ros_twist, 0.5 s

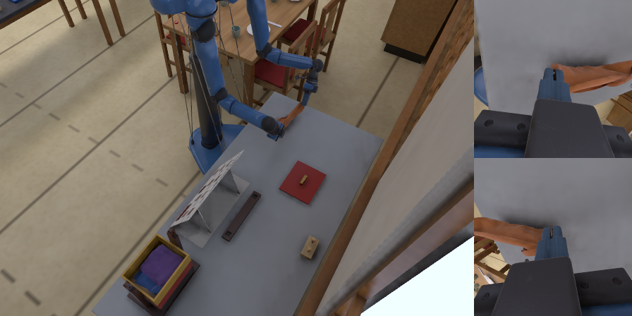R 487 -127 81, 8 53 -85, 1 -85 -53, 2. L 483 162 80, 8 -53 -84, 1 -85 53, 2. Base. Camera 957 -1233 1531, -33 48 -82, 83 56 0

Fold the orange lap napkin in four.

right_twist: {linear: {x: 0.054, y: 0.002, z: -0.041}, angular: {x: 0.00, y: 0.06, z: 0.03}}
right_gripper: {position: 0.000}
left_twist: {linear: {x: 0.054, y: 0.000, z: -0.040}, angular: {x: -0.01, y: 0.04, z: -0.03}}
left_gripper: {position: 0.004}
cmd_vel: {linear: {x: 0.000, y: 0.000}, angular: {z: 0.000}}
